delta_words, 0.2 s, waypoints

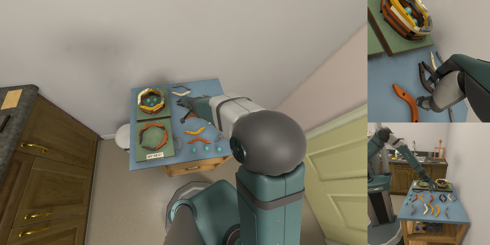R 27 669 419, 15 99 8, -47 0 88, 15, tips 15 26 125, 15 68 126, 6 43 74. Base. Head 62 63. Camera 740, 0 89 45, 100 0 0

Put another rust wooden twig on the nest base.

R right 11 down 6 away 2 tipright 1 close 1t500500500i500501500m500500500 B500500500
